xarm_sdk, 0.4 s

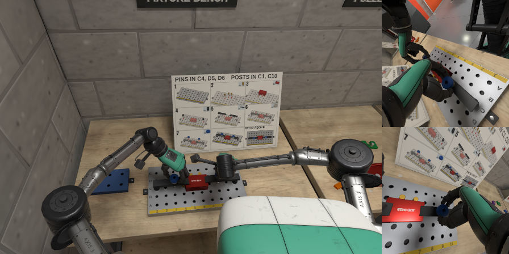R 486 -39 94, 0 -1 -100, 92 -39 1, 31, tips 15 21 125, 24 66 126, 7 67 125, -10 40 66, -21 39 59. L 483 141 92, 1 0 -100, 39 92 0, 31, tips 15 -22 124, 23 -69 125, 7 -68 125, -10 -40 66, -22 -39 59. Base. Camera -23 166 888, 69 -11 -71, -11 -99 4
right.set_servo_cartesian([486.4, -39.0, 94.3, 179.7, 0.2, 66.8])
right.set_gripper_position(272)
right.move_thumb(14.7, 20.9, 124.5)
right.move_index(24.1, 66.4, 125.6)
right.move_middle(6.5, 66.8, 125.5)
right.move_ring(-9.7, 40.0, 65.9)
right.move_little(-21.3, 38.8, 59.2)
left.set_servo_cartesian([482.8, 141.0, 91.8, 179.8, 0.8, 157.2])
left.set_gripper_position(276)
left.move_thumb(15.3, -22.2, 123.9)
left.move_index(23.5, -68.5, 125.1)
left.move_middle(6.6, -68.3, 124.9)
left.move_ring(-9.8, -40.2, 66.0)
left.move_little(-21.6, -39.0, 59.2)
base.move(0.0, 0.0, 0.0)

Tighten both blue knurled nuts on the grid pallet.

right.set_servo_cartesian([485.7, -39.0, 94.0, 179.6, 0.3, 66.8])
right.set_gripper_position(114)
right.move_thumb(18.9, 61.7, 109.1)
right.move_index(20.8, 46.4, 118.3)
right.move_middle(5.0, 48.7, 117.2)
right.move_ring(-9.7, 39.9, 60.7)
right.move_little(-19.8, 38.8, 54.5)
left.set_servo_cartesian([482.9, 141.2, 91.7, 179.8, 0.8, 157.2])
left.set_gripper_position(110)
left.move_thumb(19.3, -62.2, 108.9)
left.move_index(21.6, -50.5, 119.0)
left.move_middle(5.0, -50.3, 117.6)
left.move_ring(-9.7, -40.1, 60.7)
left.move_little(-20.0, -40.1, 55.0)
